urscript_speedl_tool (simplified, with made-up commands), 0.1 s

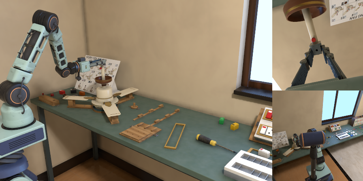R -239 361 1701, 68 0 73, -73 0 68, 31. Base. Camera 689, -1 31 95, 100 3 0

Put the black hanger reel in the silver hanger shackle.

speedl(in_tool([0.000, 0.000, 0.000, 0.00, 0.00, 0.00]), a=5)
rq_move(207)
set_base([0.000, 0.000, 0.00])
